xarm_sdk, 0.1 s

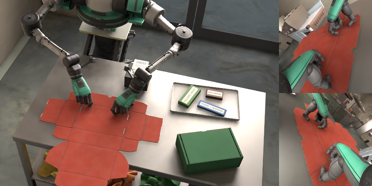R 583 89 2, 1 2 -100, 71 70 2, 31, tips 16 16 108, 15 80 110, 6 44 75, -10 40 66, -21 39 59. L 588 276 2, 2 1 -100, -79 61 -1, 33, tips 15 -14 109, 15 -80 110, 6 -43 74, -10 -40 66, -21 -39 60. Base. Camera 1796 601 1474, -67 -14 -73, -25 97 5
right.set_servo_cartesian([583.0, 89.1, 1.6, 178.7, -0.3, 134.7])
right.set_gripper_position(277)
right.move_thumb(16.0, 15.5, 108.3)
right.move_index(15.4, 80.0, 110.1)
right.move_middle(6.1, 43.6, 74.7)
right.move_ring(-10.2, 40.0, 65.8)
right.move_little(-21.5, 39.4, 59.4)
left.set_servo_cartesian([587.9, 276.3, 2.0, -179.5, 0.8, -127.4])
left.set_gripper_position(289)
left.move_thumb(14.9, -13.7, 109.0)
left.move_index(15.3, -79.5, 110.0)
left.move_middle(6.1, -43.2, 74.2)
left.move_ring(-9.6, -40.4, 66.0)
left.move_little(-21.2, -38.6, 59.5)
base.move(0.0, 0.0, 0.0)

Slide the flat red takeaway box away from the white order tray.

right.set_servo_cartesian([573.1, 49.4, -8.3, 179.7, -0.4, 134.1])
right.set_gripper_position(330)
right.move_thumb(15.0, 8.0, 111.4)
right.move_index(15.3, 78.9, 110.9)
right.move_middle(6.1, 43.6, 74.8)
right.move_ring(-10.3, 40.0, 65.8)
right.move_little(-21.2, 39.5, 59.3)
left.set_servo_cartesian([578.0, 238.6, -4.4, -180.1, 0.5, -127.8])
left.set_gripper_position(306)
left.move_thumb(16.2, -13.0, 109.6)
left.move_index(14.4, -82.2, 111.7)
left.move_middle(6.1, -43.2, 74.1)
left.move_ring(-9.7, -40.5, 66.0)
left.move_little(-21.0, -38.6, 59.5)
base.move(-0.1, 0.0, 0.0)
